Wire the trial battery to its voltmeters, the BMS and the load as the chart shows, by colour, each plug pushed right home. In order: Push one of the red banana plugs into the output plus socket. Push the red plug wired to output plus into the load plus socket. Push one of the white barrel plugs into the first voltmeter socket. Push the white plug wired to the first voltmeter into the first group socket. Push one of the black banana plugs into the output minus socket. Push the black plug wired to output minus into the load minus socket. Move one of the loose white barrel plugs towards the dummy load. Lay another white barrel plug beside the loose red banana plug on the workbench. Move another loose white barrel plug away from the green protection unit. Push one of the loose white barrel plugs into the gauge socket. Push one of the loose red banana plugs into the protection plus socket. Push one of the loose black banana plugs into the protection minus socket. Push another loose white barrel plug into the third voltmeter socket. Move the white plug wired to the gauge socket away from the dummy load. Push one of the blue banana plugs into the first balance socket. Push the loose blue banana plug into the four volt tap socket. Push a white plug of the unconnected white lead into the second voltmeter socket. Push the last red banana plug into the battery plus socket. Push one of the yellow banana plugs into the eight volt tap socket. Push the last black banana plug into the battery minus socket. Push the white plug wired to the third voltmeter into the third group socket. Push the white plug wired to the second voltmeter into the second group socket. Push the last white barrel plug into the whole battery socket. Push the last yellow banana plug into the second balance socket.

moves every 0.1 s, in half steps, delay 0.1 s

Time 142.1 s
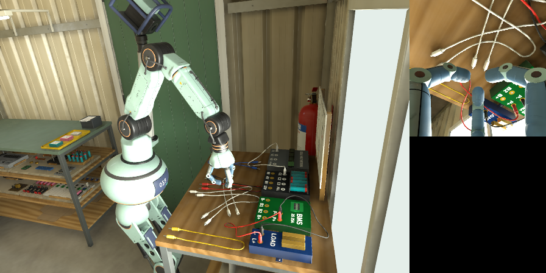C523 R506649477504600498599496490023t500480632i517510632m483510632e452528519

R512510490504466505500
R505508496503480503500
R500504500501492502500
R500502500
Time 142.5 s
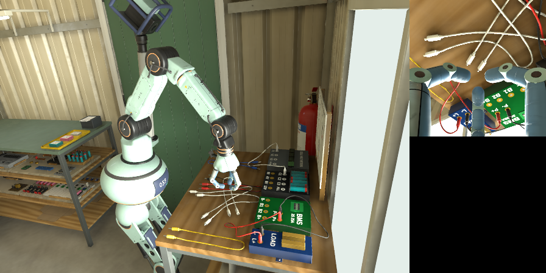C523 R508651475500600500599500512023t500480632i517510632m483510632e456532516

hold
hold
R498518501498500499500
R499538502495500497500
R499558502494502495500
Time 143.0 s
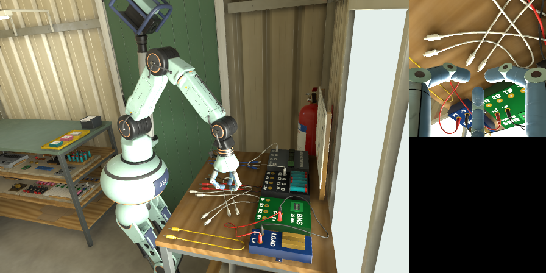C523 R508654475501600499599500513023t500480632i517510632m483510632e457533515

R499572504492502494500
R499576502492502494500
R499568502494502495500
R499556502
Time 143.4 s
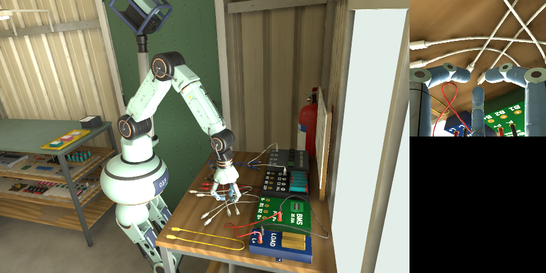C523 R508668476504600494599497512023t500480632i517510632m483510632e462538513

R498544501498500499500
R498530501
R500516500
R500506500
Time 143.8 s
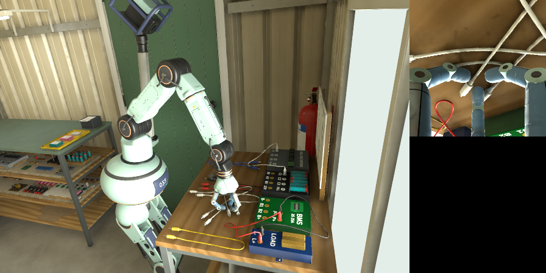C523 R508678476505600493599496511023t500480632i517510632m483510632e466544510

hold
R500500500
hold
hold
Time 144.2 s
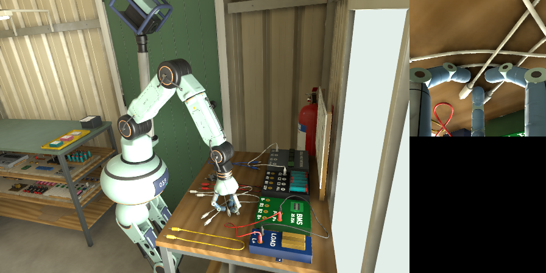C523 R508679476505600493599496511023t500480632i517510632m483510632e466544510

Rt500501500i499499500m500499500
Rt500505500i496497500m503497500
hold
Rt500504500i496498500m504498500
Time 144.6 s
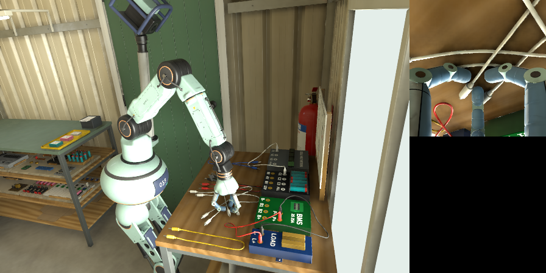C523 R508679476505600493599496511018t500483632i515508632m484509632e466544510

Rt500504500i496498500m504498500
Ri496498500m504498500
Rt500504500i496498500m504498500
Rt500504500i496497500m504498500
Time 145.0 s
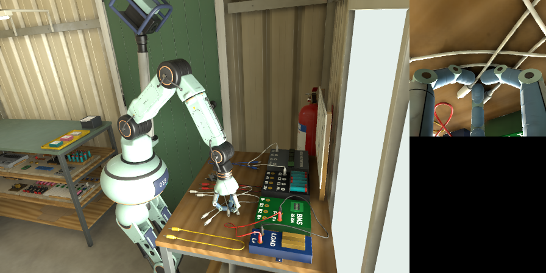C523 R508679476505600493599496511009t500488632i511506633m489507632e466544510

Rt500505500i495497500m504498500
Rt500505499i495497499m504497500
Rt500500499i494497499m504496500
Ri499499499m505496499
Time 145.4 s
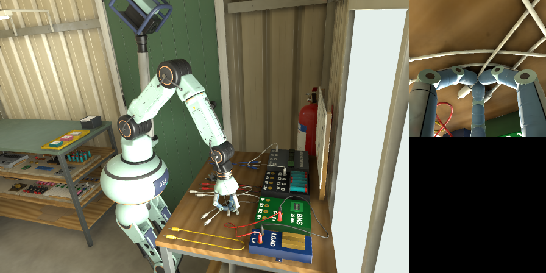C523 R508678476505600493599496511003t500490634i508505634m492506634e466544510

Rm505496499
Rm505496499
Rm506496499
Rt500505496i493496495m506496494
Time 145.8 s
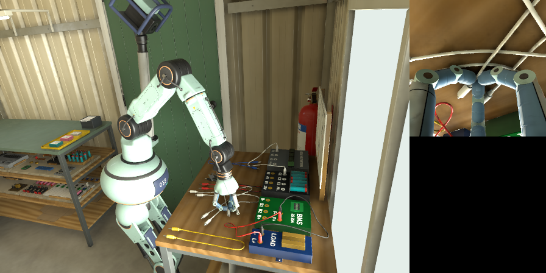C523 R508679476505600493599496511002t500488633i508504634m495504634e466544510

Rt500509494i488493491m511493490
Rt500512492i485492487m513491486
Rt500508495i490495492m509494491
R500496500t500504498i493498496m506497495
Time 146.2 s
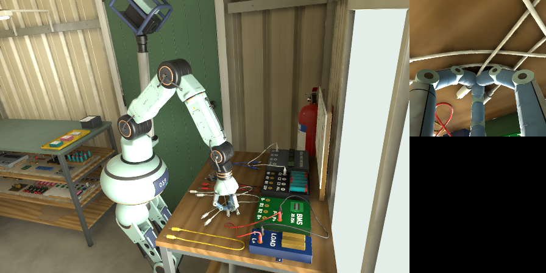C523 R508679476505600493599496511000t500490632i507502632m497502632e466544510

R500490500
R500480500
R500468500
R493462504502512501500
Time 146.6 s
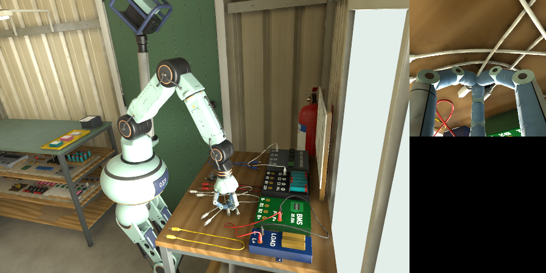C523 R508676476505600493599496511000t500490632i507503632m496503633e465542511

R479464508502530501500
R472472510505544503500
R469482513507552504500
R467490514507554502500t500505497i492497495m507496494
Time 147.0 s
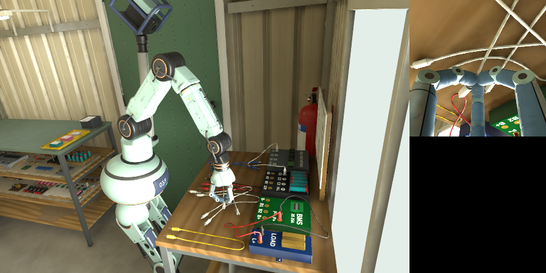C523 R504668478502600495599497486000t500490632i507503632m496503633e460536514

R465496515505554503500t500506496i491496494m508495493
R466500512504554501500t500507496i489495493m510494492
R467502514504554501500t500508495i488495492m511493491
R463504515504556501500t500509494i487494490m512493489
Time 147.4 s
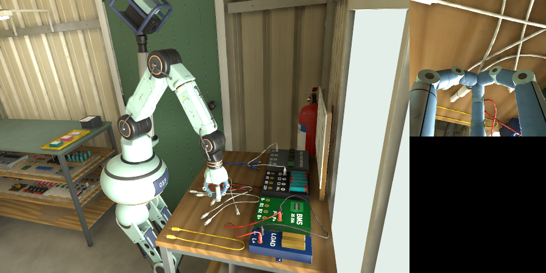C523 R497667480500600498588499452000t500491632i507503632m496503633e457534514

R463508515502554499500t500510493i485493489m514492488
R461516516500552500500
R461524516501550502500
R465530515501538502500
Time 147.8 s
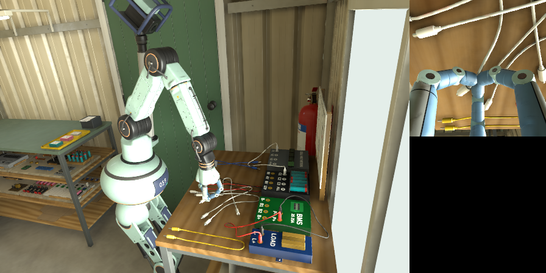C523 R488670484500600500560500420000t500491632i507502632m496502633e455532514

R474534512500522500500
R483528507t500508495i487494491m512493490
R492520502500502500500t500505496i491497494m508495493
R496512501t500504497i492497495m507496494
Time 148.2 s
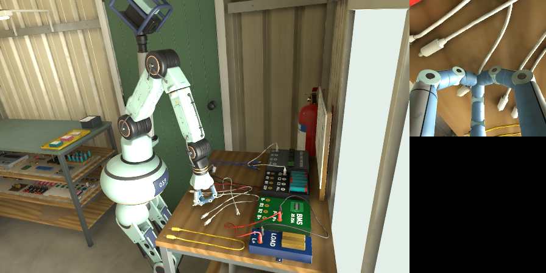C523 R482676486500600500543500410000t500491632i507502632m496502633e456534512

hold
hold
hold
Rt500503497i494499496m505497495
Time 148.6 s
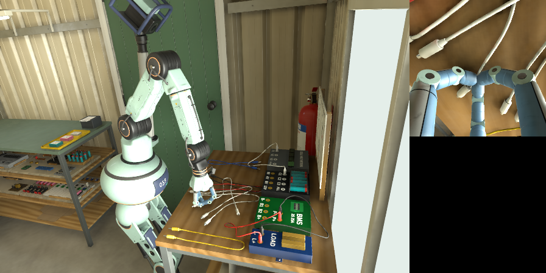C523 R482678486500600500543500410000t500491632i507502633m496502633e457535511

Rt500497499i501503498m497502498
Rt500491501i508507500m489506500
Rt500491501i510507500m488507500
Rt500493500i510505501m490505500
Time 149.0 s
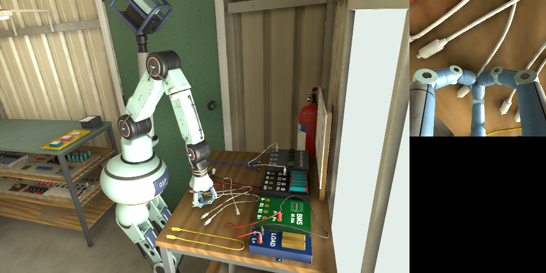C523 R482678486500600500543500410006t500486632i509505631m492505632e457535511

Ri505503501
Rt500499500i502501501
Rm499500501
hold
